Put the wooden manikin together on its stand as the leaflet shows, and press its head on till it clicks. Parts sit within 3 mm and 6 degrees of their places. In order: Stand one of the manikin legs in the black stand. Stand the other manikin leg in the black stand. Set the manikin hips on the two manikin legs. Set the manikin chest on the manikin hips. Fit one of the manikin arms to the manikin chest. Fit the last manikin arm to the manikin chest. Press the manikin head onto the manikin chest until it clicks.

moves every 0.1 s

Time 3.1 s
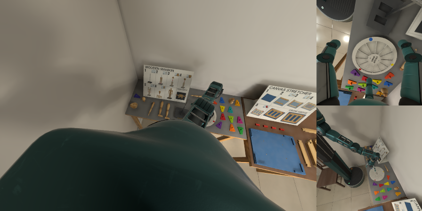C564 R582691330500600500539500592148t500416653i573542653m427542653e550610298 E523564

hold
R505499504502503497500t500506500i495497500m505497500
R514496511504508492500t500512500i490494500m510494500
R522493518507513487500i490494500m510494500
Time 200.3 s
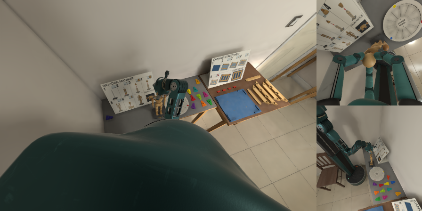C564 R502650346482596520568527432027t500478652i519511651m481511652e513641273 E521564

R500511500
R500512500i473485483m527483482
Ri473485483m527483482
R500508500i473485483m527483483
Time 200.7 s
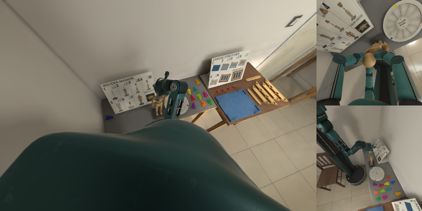C564 R502651346482596520568527432027t500478652i519511651m481511651e512641272 E521564

Ri473485483m527483483
Ri473485483m527483483
Ri473485483m527483483
Ri473485483m527483483
Ri473485483m527483483
R500504500i473485483m527483483
R500501500i473485483m527483483
R500499500i473485483m527483483
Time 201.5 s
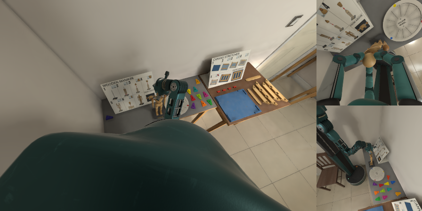C564 R502651345482596519568526431027t500478652i519511651m481511652e512641272 E521564

R500498500i473485483m527483483
Rt500521490i476487486m524484485
Rt500516493i481490490m519487490
Rt500519491i478488487m522485487
Rt500521490i475486485m525484485
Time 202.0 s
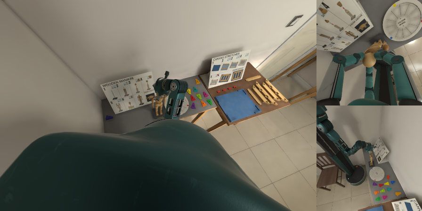C564 R502651345482597519568526431028t500478652i519511652m481511652e512641272 E521564

Rt500523488i472485483m528482482
Ri472485483m527482482
Rt500518492i479488488m521486488
Rt500506498i492496497m508495497
Rt500499500i501500500m499500500
Rt500499500
Rt500498500i501501500m499501500
Rt500498499i501501499m499501499
Rt500494500i505503500m495503500
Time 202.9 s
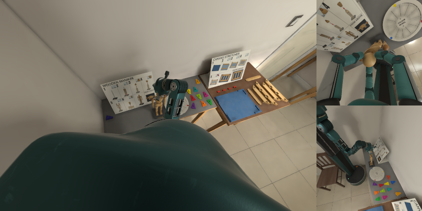C564 R502650345482597519568526431033t500475652i521512652m478513653e512641272 E521564

Rt500490500i510506500m490506500
Ri509505500m492505500
hold
Ri502501500
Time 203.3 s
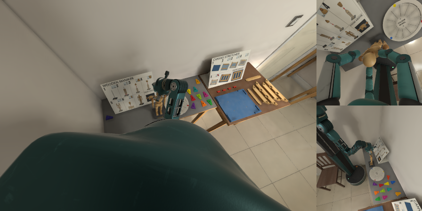C564 R502650345482597519568526431053t500465652i530517652m470517652e512641273 E521564

hold
R500499500
R500492500
R500484500
R500475497
